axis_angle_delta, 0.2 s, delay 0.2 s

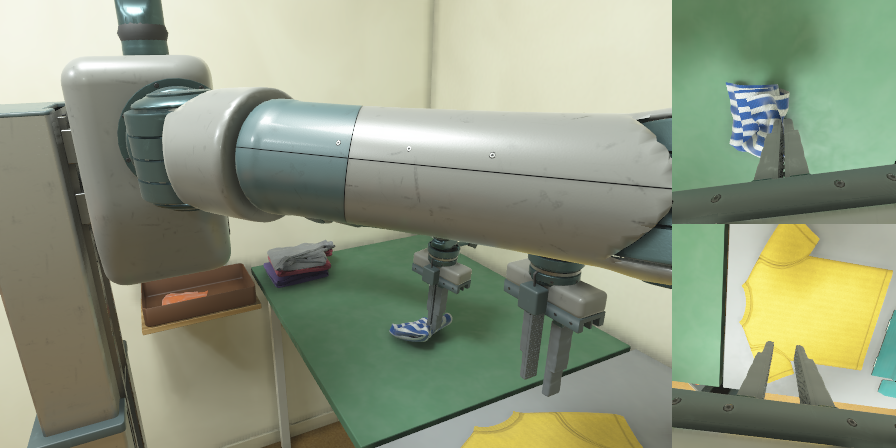R 516 -334 972, 0 0 -100, 0 -100 0, 31. L 594 37 839, -2 9 -100, 26 -96 -9, 3. Base. Camera 33 -731 1414, 36 87 -33, 92 -39 -3

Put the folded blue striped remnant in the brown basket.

right position: 0.0 0.0 0.0
left position: -0.5 1.9 2.5; rotation: -0.06 1.00 0.00 0.6; gripper: 0.0
base: 0.0 0.0 0.0
